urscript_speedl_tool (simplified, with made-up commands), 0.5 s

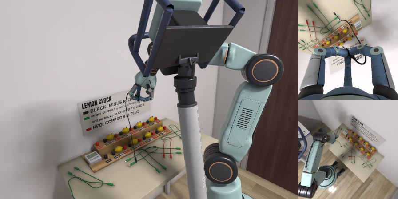R -63 263 749, -39 88 28, -85 -46 27, 7, tips 0 -9 129, 12 5 132, -11 5 132. Base. Camera 697, -1 34 94, 100 4 0

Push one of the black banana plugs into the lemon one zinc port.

speedl(in_tool([-0.030, 0.137, -0.241, -0.27, 0.10, 0.29]), a=5)
rq_move(255)
set_thumb([0.000, 0.000, 0.000])
set_index([-0.002, 0.000, 0.000])
set_middle([0.000, 0.000, 0.000])
set_base([0.000, 0.000, 0.000])
